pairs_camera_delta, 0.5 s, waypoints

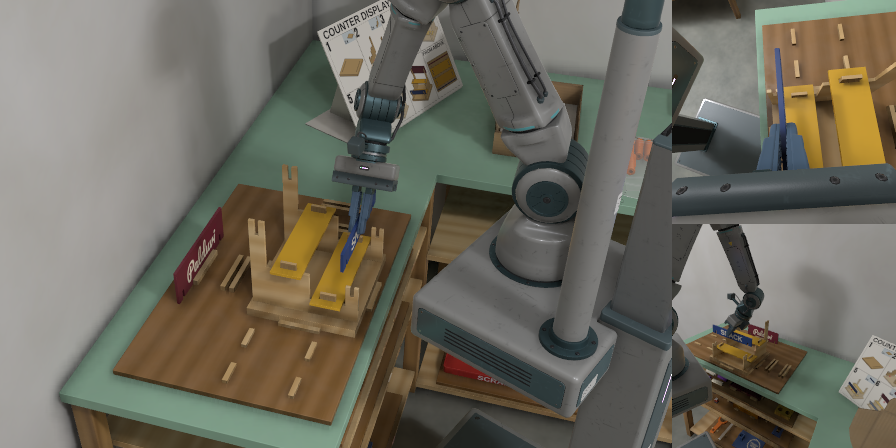R 38 4 1622, -16 98 10, -96 -18 22, 5. Base. Camera 1170, 1 -80 -61

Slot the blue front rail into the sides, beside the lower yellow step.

position x=+14 y=+34 z=+18 rotation rx=+0.1 ry=+0.1 rz=-0.1 grip=-5 | base forward=+0 left=+0 turn_left=+0.0
